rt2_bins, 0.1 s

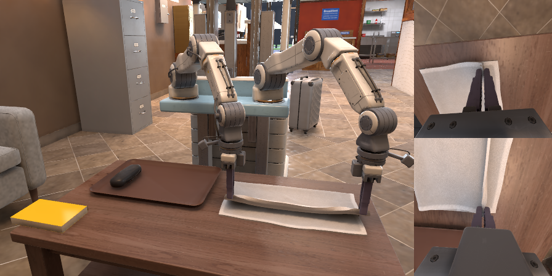R 735 122 58, -1 0 -100, 100 0 -1, 4. L 730 485 58, -1 0 -100, 100 0 -1, 4. Camera 1528 287 500, -91 -27 -31, -28 96 -2

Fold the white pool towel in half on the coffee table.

0 132 128 123 128 128 128 255 132 128 123 128 128 128 255
